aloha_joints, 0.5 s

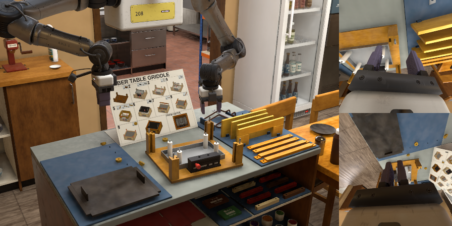R joints 66 74 -95 130 66 -73 -25, 341 -339 334, 0 -1 -100, -99 10 -1, 13. L joints 3 38 -52 121 24 -94 35, 262 188 167, 0 6 -100, 39 92 6, 60. Torso joints 653. Base. Camera 1614 -820 846, -80 47 -38, 51 86 0
[0.059, 0.667, -0.904, 2.108, 0.412, -1.640, 0.607, 0.64, 1.156, 1.299, -1.667, 2.261, 1.148, -1.272, -0.435, 0.13, 0.653, 0.000, 0.000, 0.000]

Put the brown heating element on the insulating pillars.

[0.001, 0.860, -1.015, 2.133, 0.383, -1.481, 0.339, 0.90, 1.156, 1.299, -1.667, 2.261, 1.147, -1.273, -0.433, 0.14, 0.653, 0.000, 0.000, 0.000]
